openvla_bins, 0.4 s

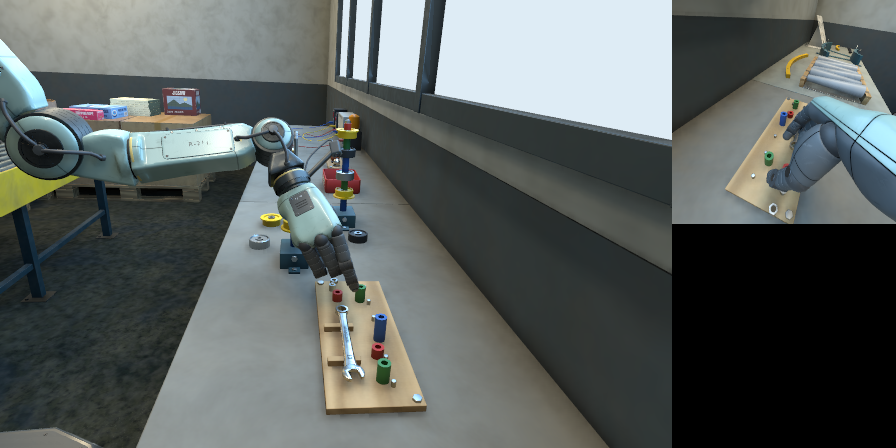R 20 80 713, 42 82 39, 16 36 -92, 39, tips 19 16 149, 19 96 150, 8 52 89, -13 48 80. Camera 394, 5 -94 -35

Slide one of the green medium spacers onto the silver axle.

131 134 131 128 128 128 75 128 131 128 128 124 128 128 128 128 128 128 128
